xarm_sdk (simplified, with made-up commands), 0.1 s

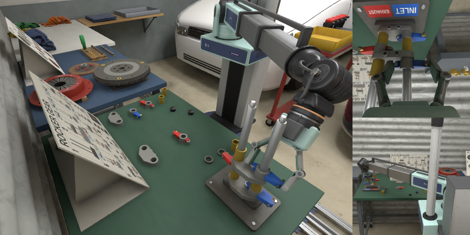R 705 663 895, 60 -1 -80, 2 100 0, 78. Camera 1031 759 1264, -49 -63 -60, -78 62 -2
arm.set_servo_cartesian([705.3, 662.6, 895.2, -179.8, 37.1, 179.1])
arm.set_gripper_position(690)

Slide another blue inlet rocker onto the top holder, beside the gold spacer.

arm.set_servo_cartesian([705.3, 662.6, 893.8, -180.4, 37.0, 178.8])
arm.set_gripper_position(823)
